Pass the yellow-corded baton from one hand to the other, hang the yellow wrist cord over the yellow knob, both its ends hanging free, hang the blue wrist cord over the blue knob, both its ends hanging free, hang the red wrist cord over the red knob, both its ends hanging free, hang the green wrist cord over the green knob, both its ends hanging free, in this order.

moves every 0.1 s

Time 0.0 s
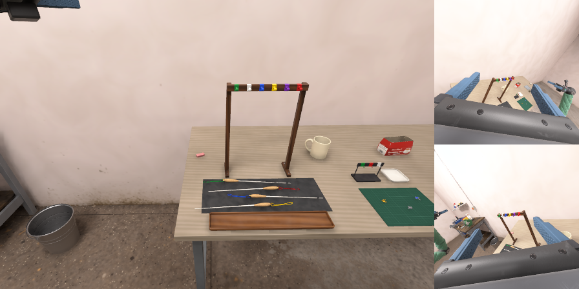C533 R628526373435507575575522563110e661637282 L442497374569507572572479433110e344600309

R499498498500500500460 L499499498500500500460
R497501499498500501460 L501503499498500499460
R494506500495499502460 L504509500494500497460
R488514502489498505460 L511520502488499494460
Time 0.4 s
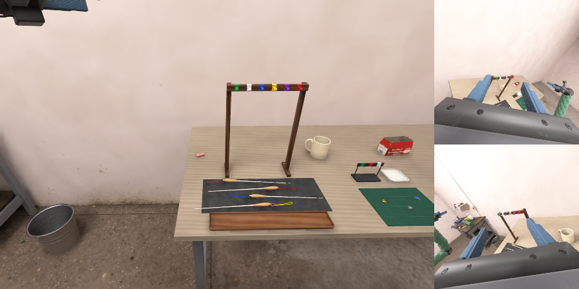C533 R627528373434509574574526562072e661637281 L443500374569510572571473435054e344601310

R482522504483497507460 L518531503481498491468
R476530506477496509467 L525543504475498488500
R473535506473496510500 L530551505470497486500
R471539507470498511500 L532556506468496486500
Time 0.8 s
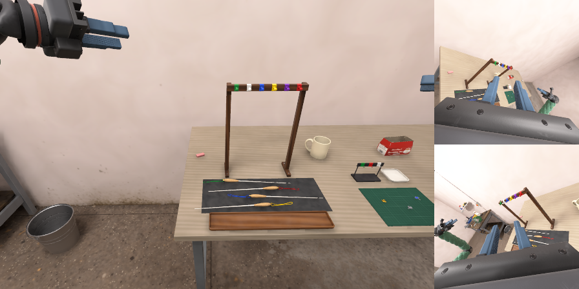C533 R619539376429522567566552554032e663636277 L453516376569522569567445450032e350607312

R470539507469499510500 L533557506467495487500
R470539506469501508500e511488494 L532556506467494488500
R471538506469503507500e512485496 L532556505466493488500
R472539506468504506500e513482497 L532556505467491489500
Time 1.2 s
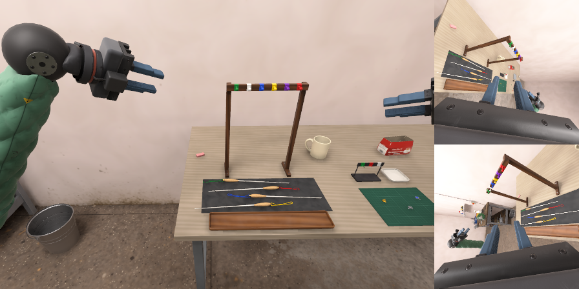C533 R607556380425539554558578523032e667632273 L467540379570540560556418489032e359617315

R472538506468506505500e515477499 L532557505467490490500
R472538506468508503500e515474502 L533557505467489492500
R472539507468509502500 L533557505467489493500
R473538507469511501500 L532556505469488494500e536524506
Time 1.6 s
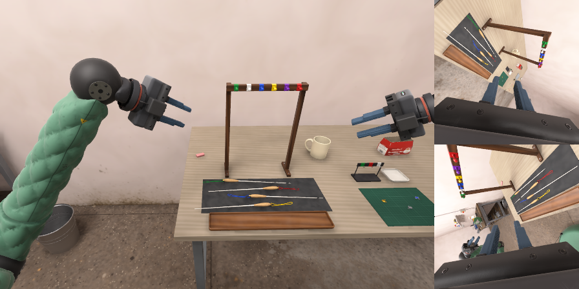C533 R594575384428558537552581474032e673623273 L482567382567559545542420542032e371627317

R473538506469512500500 L532558505469487495500e537527504
R474536506470514499500 L532556504469486497500e536525504
R474536506471515498500 L532555504470486498500
R474536506472516497500e496486528 L532555504471485500500
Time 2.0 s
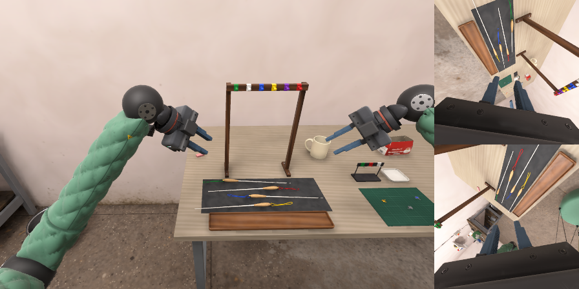C533 R583592387435573523544560433032e677611278 L496591385562573529527445579032e385638318

R475535506473517496500e489497532 L531555505472484501500
R475534506474518494500e483505535 L530554505473483502500
R474534506474519493500e479510537 L531555505473483503500
R475532506476519493500e476514536 L529552505477485504500
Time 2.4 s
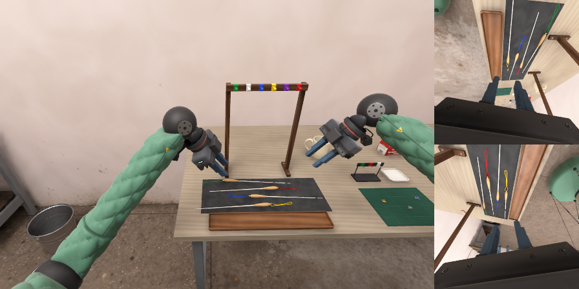C533 R573607390445583508526527407032e672611290 L509614387555583512507481598032e400645318

R475533507478518493500 L529551507481487504500
R475530508482516494500 L526548510486490503500
R474527510487512495500 L522543512491494502500
R473524512492507497500 L519540515496497501500
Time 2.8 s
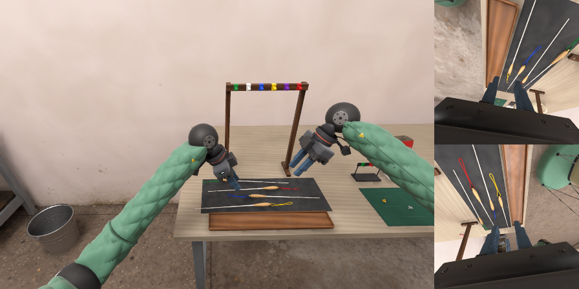C533 R563620394453588498507502400032e663617302 L520634392550587503495500600032e411650317

R473522515 L519539517
R475519514 L517535516500499500500
R477517513500500500500 L515531514
R482512510 L511523511
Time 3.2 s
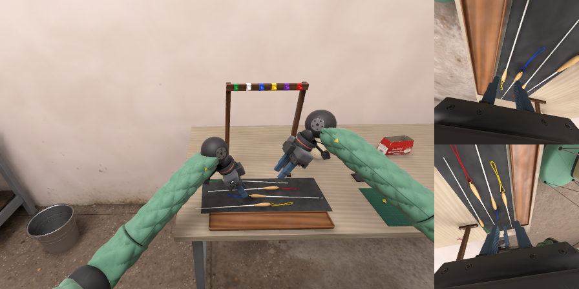C533 R554627399453588497506500400032e654623309 L526647398550587502494501600032e417653316

R488507506 L507515507
R494502503 L503508503
R497500500
hold
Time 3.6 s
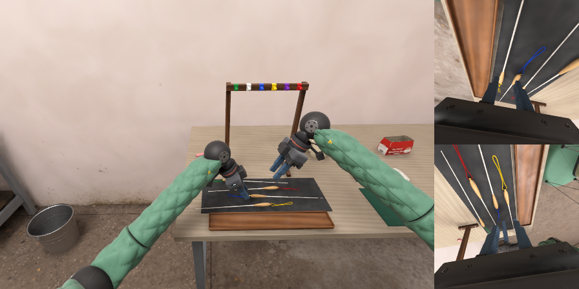C533 R551630401453588497506500400032e651625311 L529652400550587503494500600032e418653316

hold
R499498499
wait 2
R499497498 L499497499
R498496497 L499496498
hold
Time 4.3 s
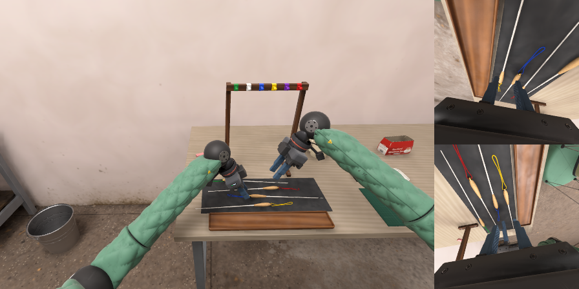C533 R551629401453588497506500400032e651625311 L528652400550587503494500600032e418653316

L499498499
hold
L499499499500500500490
L500504497
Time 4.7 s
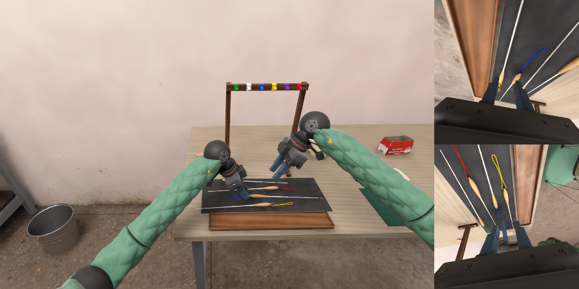C533 R551629401453588497506500400032e651625311 L528652400550587503494500600032e418653316

L500510495500501500488e505506495
L500516493
L501520493
L500520495
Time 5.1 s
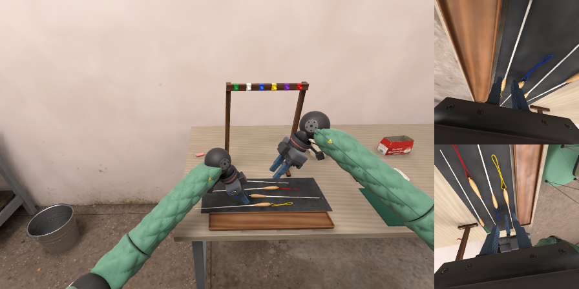C533 R551629401453588497506500400032e651625311 L529658398550587502495500600020e419656313

L499517497
L499512498
L500509498
hold
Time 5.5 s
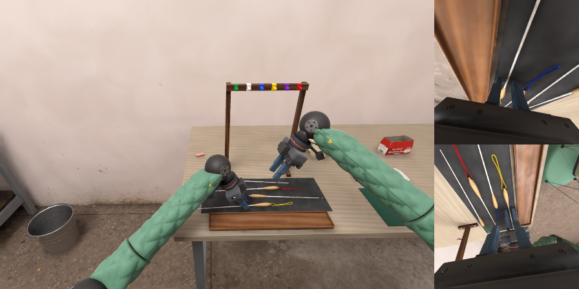C533 R551629401453588497506500400032e651625311 L529665397550587502495500600020e418658311

L499500499
L499498499501501499480
hold
L499498499500500500500
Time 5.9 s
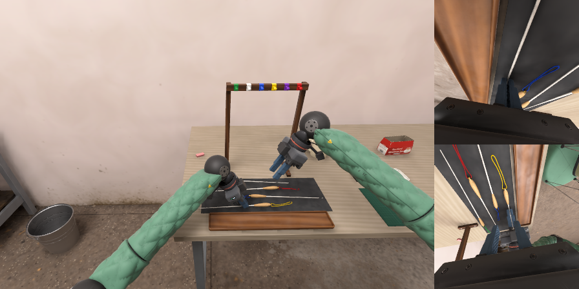C533 R551629401453588497506500400032e651625311 L529665397550586503496500600003e418659310

hold
hold
hold
R499499499 L500494499
R499500498 L500490499
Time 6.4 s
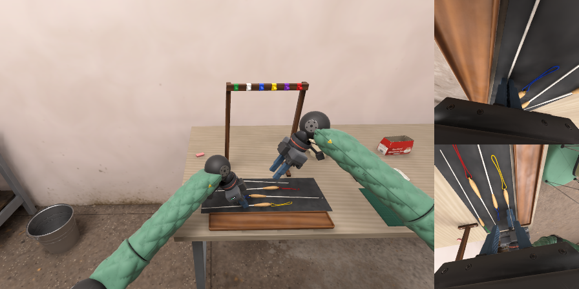C533 R551629401453588497506500400032e651625311 L529665397550587502495500600003e418658311

R498502497501501500500 L500482499
R497503495 L499476498
R496504494 L499468498
R496505495 L499464499
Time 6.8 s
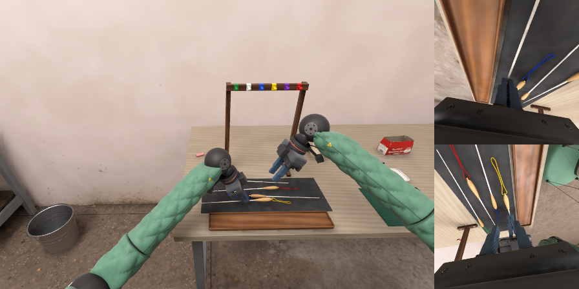C533 R550631400453588498505501400032e652625310 L529656397550587502495500600003e418656314

R496506495 L499463500
R497505496 L500468499
R498503496 L499475499
R498500497500501500500 L499483499
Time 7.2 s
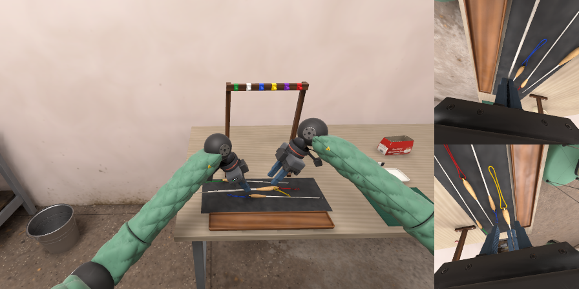C533 R549634399453588498505501400032e652626309 L529643397550587502495500600003e419651318

R498499498
hold
hold
hold
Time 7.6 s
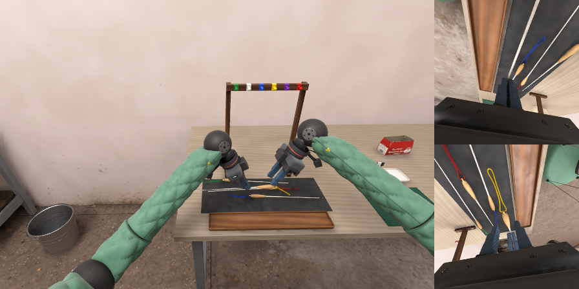C533 R549634398453588498504501400032e652627308 L529641397550587502495500600003e419650319

hold
hold
hold
hold
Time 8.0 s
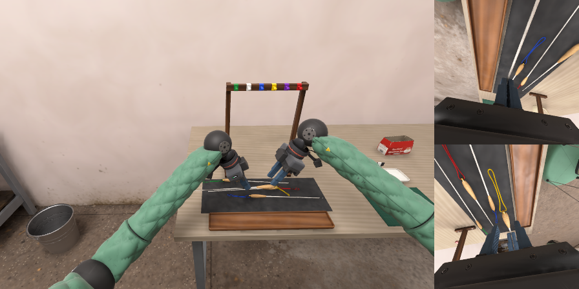C533 R549634398453588498504501400032e652627308 L529641397550587502495500600003e419650319

hold
hold
hold
R498502499500500499497
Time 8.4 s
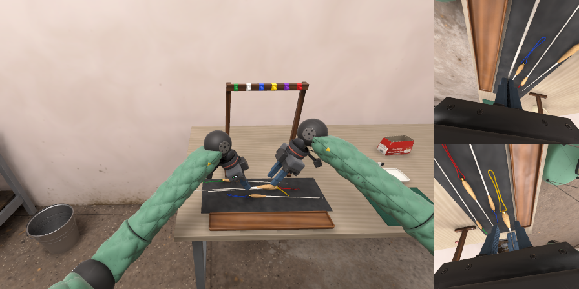C533 R549634398453588498504501400032e652627308 L529641397550587502495500600003e419650319

R496506498500500499494
R493512498
R492514498
R492513499
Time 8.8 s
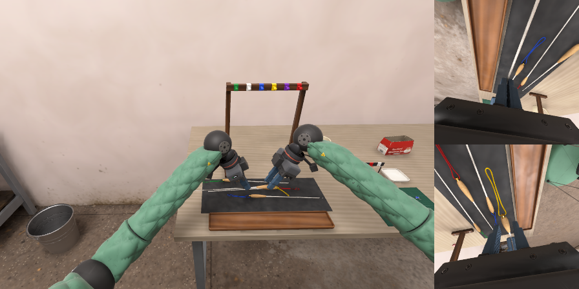C533 R547639398454589498505500400026e650629308 L529641397550587502495500600003e419650319

R494509499500500500500
hold
hold
hold
R499499499500500500474
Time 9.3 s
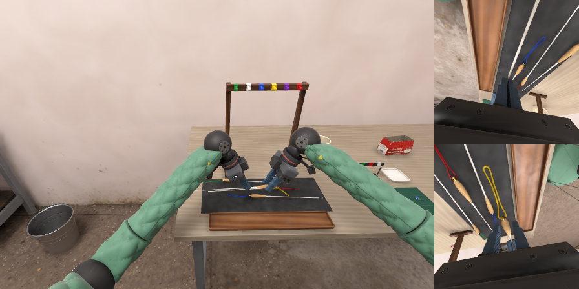C533 R545642398453588498505500400026e650630308 L529641397550587502495500600003e419650319

R499499499
hold
hold
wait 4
L499498499500500500523
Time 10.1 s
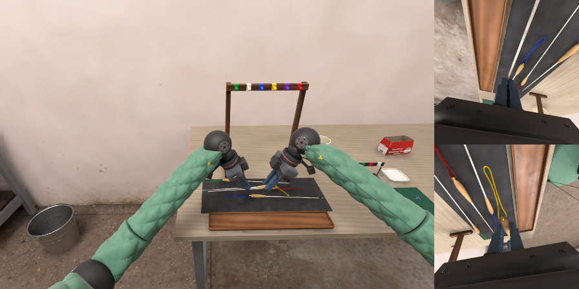C533 R545642398453588498505500400014e650630308 L529641397550587502495500600003e419650319

hold
hold
hold
hold
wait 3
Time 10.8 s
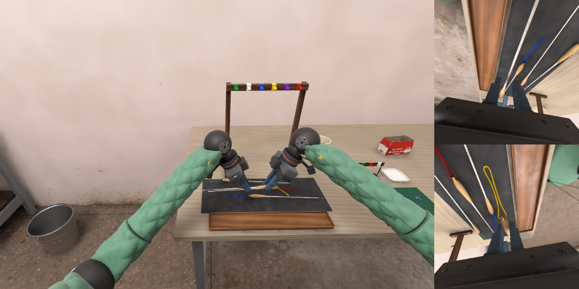C533 R545642398453588498505500400014e650630308 L529641397550587502495500600026e419650319

L497494498500500500504
R499497499500499500500 L494488498500500500506
R500492499502497499500 L488480498
R501486500504494496500 L482474499501499500500
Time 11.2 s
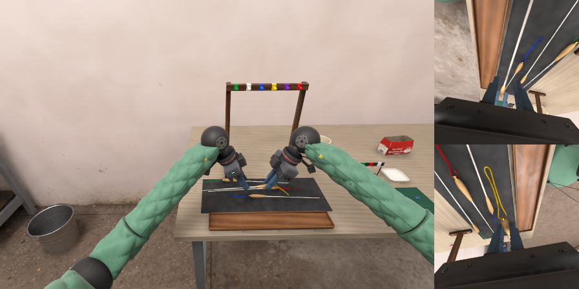C533 R546640398454589498507502400014e650629308 L526636397550587502495500600032e418649320

R502476501507489493500 L472469500503499501500e488491505
R503467503509484491500 L465467500504498501500
R504458504512480488500e493479526 L458468501505497502500
R505451505515477486500 L453469502506497503500
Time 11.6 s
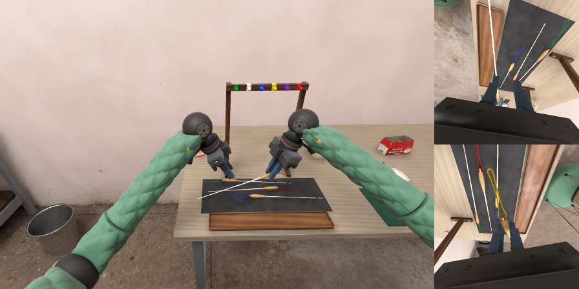C533 R547629400465594501528511405014e649622316 L513625398548587509492495600032e409646321

R504449505515476486500 L452471503507497504500
R505448505515475486500 L451471503508496504500
R506448506515475485500 L449471504508495504500
R505449506515475486500 L449471503508496504500
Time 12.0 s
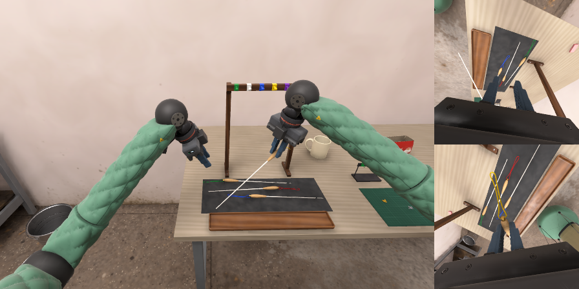C533 R550606403485598514566521428014e649609326 L491612400542588522487482597032e395640320

R504449506515476486500 L450471503508496504500
R504447506515475486500 L450471503508496504500
R504447507515475486500 L455474503507496504500
R503446507515475486500 L461477502506497503500
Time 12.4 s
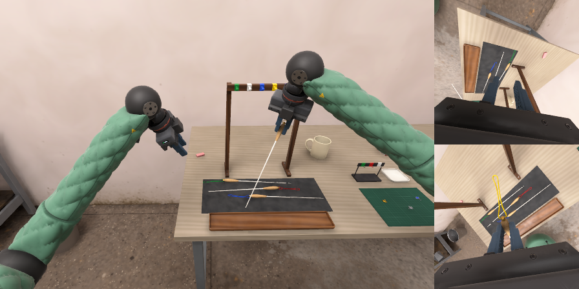C533 R552585406496595532590517460014e649595332 L472601402535587534483471594032e381633318

R503447507516476486500 L471483501504498502500
R503450508515477487500 L481489501503499501500
R502456513513480488500e505466505 L491494500
R501467517510484491500e507460502
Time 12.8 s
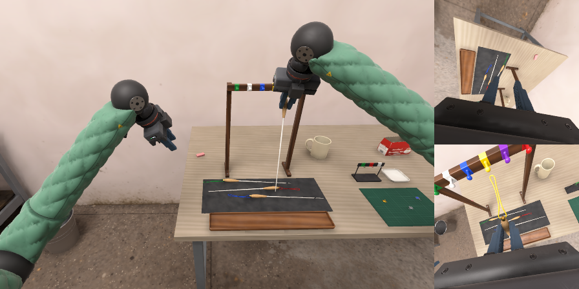C533 R554568410500588547599506489014e651582335 L466598403534586537482467593032e376631317

R500478524507489494500e505465503 Le505502501
R500489529504494497500e497483506
R499497530 L499499499
R498500527
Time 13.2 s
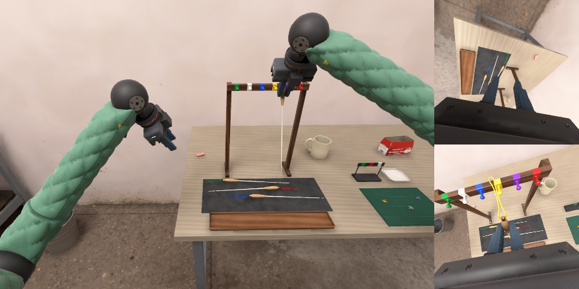C533 R554563422500585553600500500014e651572336 L466598403534586537482467593032e376631317

R498500519
R498500512
R499499504
hold
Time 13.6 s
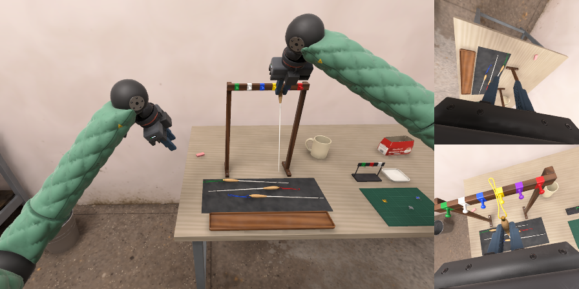C533 R554563427500585553600500500014e649572338 L466598402534586537482467593032e376631317

hold
hold
L499499499
hold
R499499500
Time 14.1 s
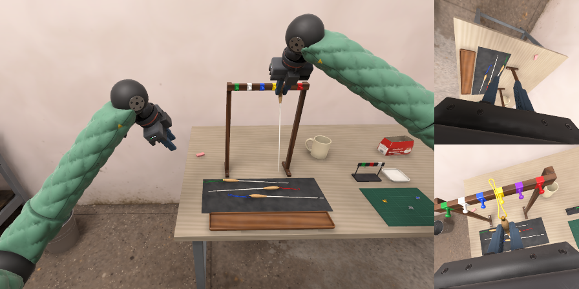C533 R554563428500585553600500500014e649572338 L466598402534586537482467593032e376631317

R499501503500499500500
R499503507
R499506511500499500500
R499508513
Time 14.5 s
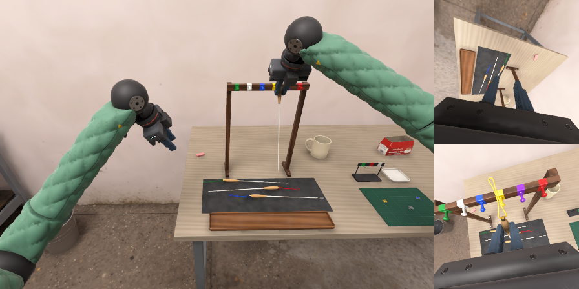C533 R554565430499585553600500501014e648573338 L466598402534586537482467593032e376631317

R499508513
R498508510500499500500
R498508506
R499508503
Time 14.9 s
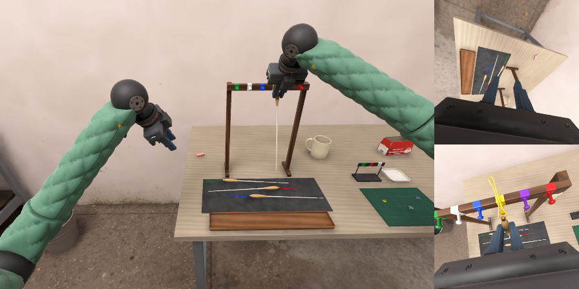C533 R554569435499585553600500502014e647575339 L466598402534586537482467593032e376631317

R499508500
R499509500
R499510500
R499508500
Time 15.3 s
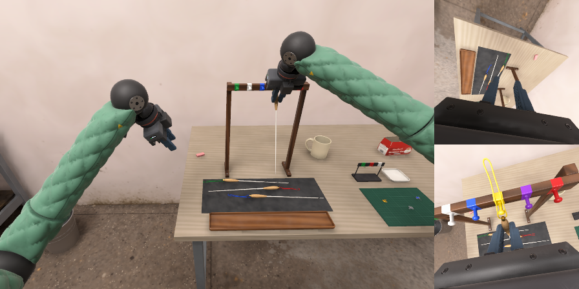C533 R554574437499585553600500502014e648577338 L466598402534586537482467593032e376631317

R499506500
R499503499
hold
hold
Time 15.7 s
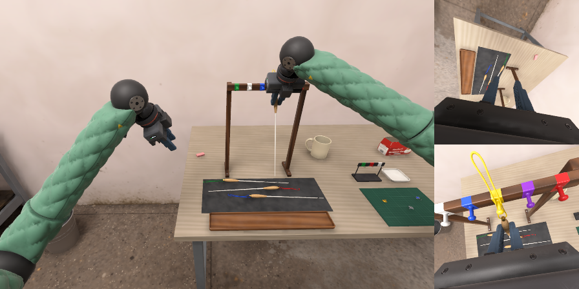C533 R554576437499585553600500502014e648578338 L466598402534586537482467593032e376631317

hold
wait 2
R499500500502500500500
R499503502504500500500
R499508504507500500500
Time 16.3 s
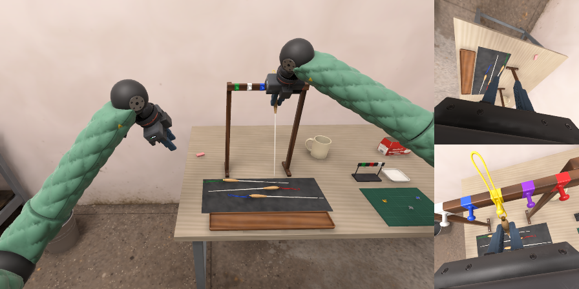C533 R554577437499584555600500502014e649578337 L466598402534586537482467593032e376631317

R499512506510500500500
R499514508514500500500
R498515507515500500500
R498514505514500500500
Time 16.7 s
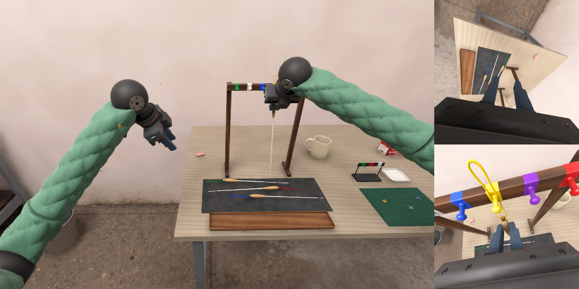C533 R554583440499575566600500502014e652583333 L466598402534586537482467593032e376631317

R498512504512500500500
R499511504511500500500
R499512504511500500500
R499512503511500500500
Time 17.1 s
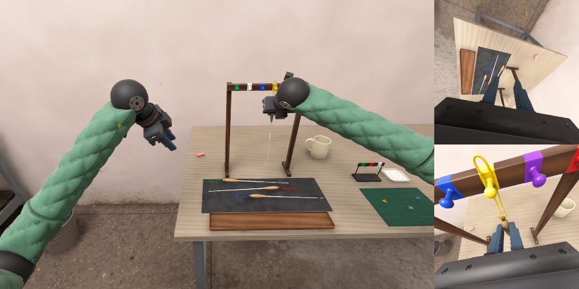C533 R554589443499561579600499502014e654588330 L466598402534586537482467593032e376631317

R499511503511500501500
R499509502509500501500
R499505501506500500500
R499502500503500500500
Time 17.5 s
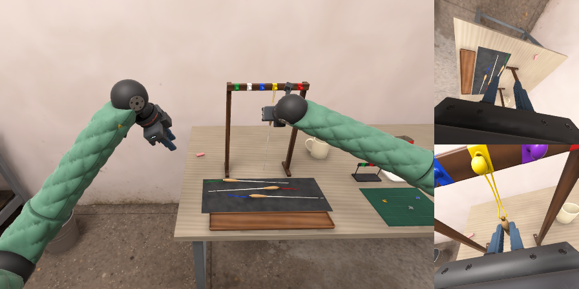C533 R554594445499551586600500502014e655593327 L466598402534586537482467593032e376631317

hold
hold
hold
R499498498500500499519
hold
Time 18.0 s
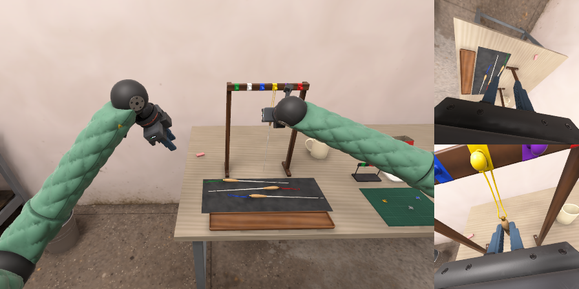C533 R554594445499550587600500502014e656593326 L466598402534586537482467593032e376631317

hold
hold
hold
hold
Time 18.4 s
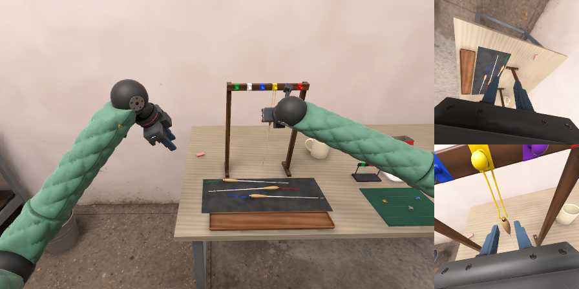C533 R554594445499550586600499502033e655593326 L466598402534586537482467593032e376631317

hold
hold
hold
hold
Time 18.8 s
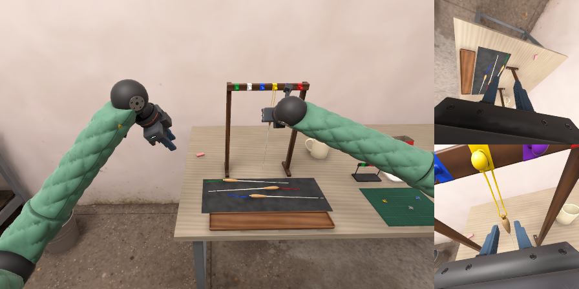C533 R554594445499550586600499502033e655593326 L466598402534586537482467593032e376631317

R499498494 L505502499
R499498488501500501500e502499498 L513506499499501500500
R500497479 L525512499497502499500
R501496471 L534516499496503498500
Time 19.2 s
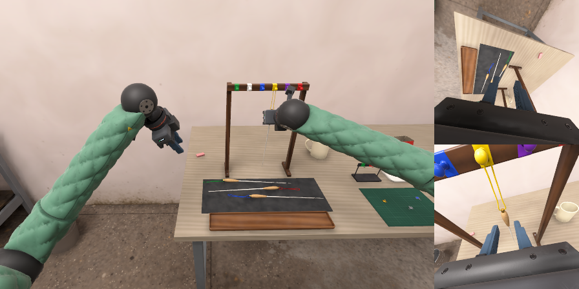C533 R554594440498549587600500502033e658592324 L471601403535587535483469594032e380632318

R502496465499501501500 L544522499495503498500
R505497461498503502500 L550526500494504497500
R512499464496506506500 L553527500494504497500
R520499470494510510500 L552527500494504497500
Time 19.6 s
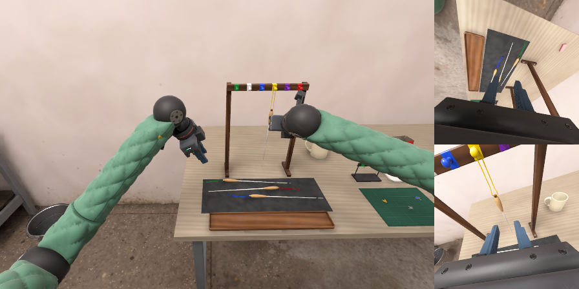C533 R557594425500553585600506496033e663591318 L494613403540588525488479597032e393637322

R529501476491515515500e515495483 L553527500494505497500
R535502480489518518500 L553527500494505497500
R539502482488520520500 L554527500494504497500
R539502482488520520500 L552526500494504497500
